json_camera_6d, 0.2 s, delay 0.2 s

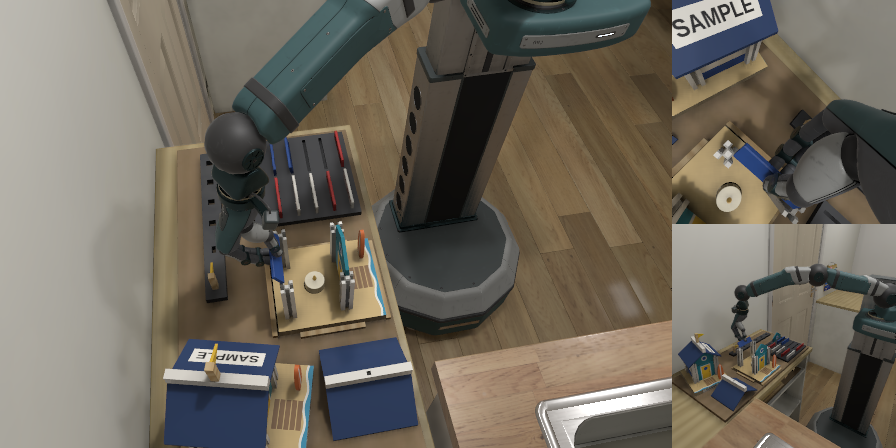R -105 48 829, 53 41 74, -82 45 34, 3, tips 15 37 124, 21 56 125, 4 55 126. Base. Camera 1741, 1 -56 -83
{"arm": {"position": [-0.105, 0.048, 0.829], "rotation": [0.196, 0.791, -0.580, -0.823, 0.454, 0.342], "gripper": 0.003, "thumb": [0.015, 0.037, 0.124], "index": [0.021, 0.056, 0.125], "middle": [0.004, 0.055, 0.126]}, "base": [0.000, 0.000, 0.000]}

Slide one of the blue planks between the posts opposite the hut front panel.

{"arm": {"position": [-0.102, 0.050, 0.836], "rotation": [0.199, 0.789, -0.581, -0.821, 0.458, 0.341], "gripper": 0.000, "thumb": [0.015, 0.040, 0.124], "index": [0.021, 0.054, 0.125], "middle": [0.004, 0.054, 0.125]}, "base": [0.000, 0.000, 0.000]}
